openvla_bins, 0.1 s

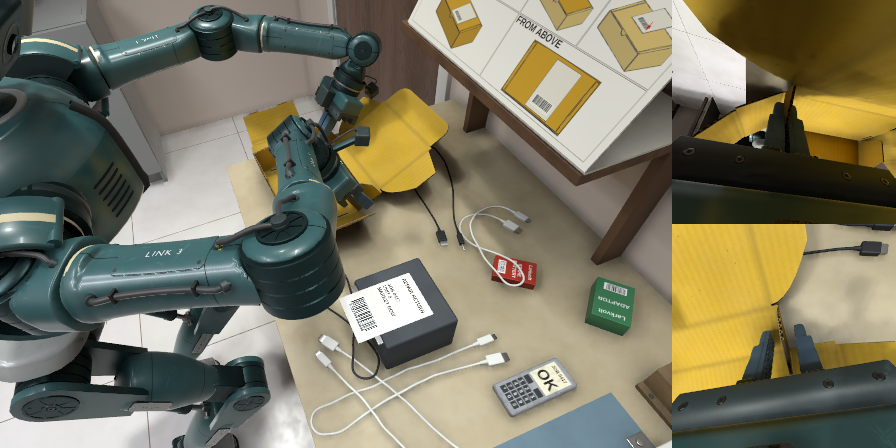R 49 -52 816, 56 36 75, 41 66 -63, 26. L -37 -185 939, -45 75 49, 42 66 -62, 2. Base. Camera 624, -8 -65 -75

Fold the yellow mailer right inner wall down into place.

127 127 127 128 128 128 60 128 128 128 128 128 128 0 128 128 128
